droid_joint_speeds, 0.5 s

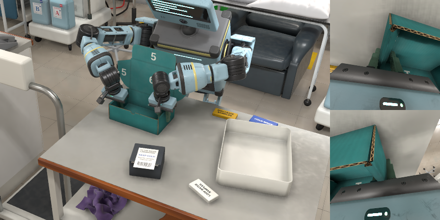R joints 140 37 -111 93 -60 90 56, 490 -201 20, -36 4 -93, -10 -99 -1, 9. L joints 141 10 -108 77 -59 87 57, 517 28 40, -23 3 -97, -8 -100 -1, 29. Torso joints 286. Base. Camera 2007 538 1114, -79 -27 -55, -35 94 5

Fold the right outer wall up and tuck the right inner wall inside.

[0.00, 0.00, 0.00, 0.00, 0.00, 0.00, 0.00, 0.93, 0.00, 0.06, -0.01, 0.05, -0.02, -0.01, -0.03, 0.93, 0.000, 0.000, 0.000, 0.000]
